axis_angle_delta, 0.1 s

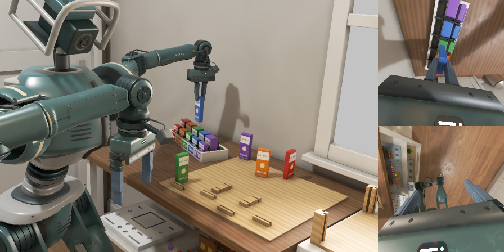R 364 -202 243, 0 0 -100, 0 -100 0, 110. L 142 741 221, 0 -1 -100, -65 -76 0, 19. Base. Camera 798 -958 647, -36 88 -29, 92 39 4

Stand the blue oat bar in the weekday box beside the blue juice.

right position: 0.0 0.0 0.0
left position: -0.8 1.5 -0.7; rotation: 0.32 -0.06 -0.95 0.9; gripper: 1.7
base: 0.0 0.0 0.0
